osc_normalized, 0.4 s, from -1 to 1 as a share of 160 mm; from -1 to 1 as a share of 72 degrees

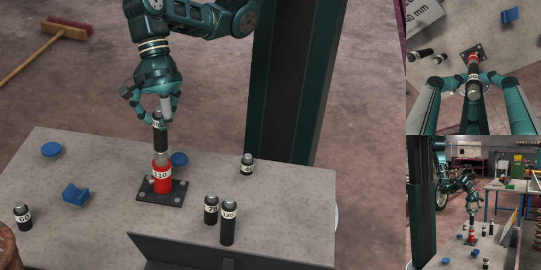R 484 -101 222, 0 0 -100, -65 -76 0, 24, tips 0 -19 151, 18 10 151, -19 11 151. Base. Camera 1234 384 924, -68 -35 -64, -46 89 2

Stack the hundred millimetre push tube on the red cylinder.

[0.003, -0.001, -0.110, 0.000, 0.000, 0.000, 0.87, 0.000, 0.000, 0.000, 0.000, 0.000, 0.000, 0.000, 0.000, 0.000, 0.000, 0.000, 0.000]
